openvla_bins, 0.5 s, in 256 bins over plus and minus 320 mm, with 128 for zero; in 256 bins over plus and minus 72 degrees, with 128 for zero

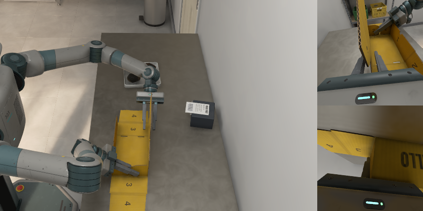R -98 287 1555, 80 43 41, 0 -69 72, 2. L -44 101 1685, -3 97 -22, -100 -4 -5, 34. Base. Camera 1316, 4 -72 -69

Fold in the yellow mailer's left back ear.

128 128 128 128 128 128 0 124 118 152 144 131 127 67 128 128 128
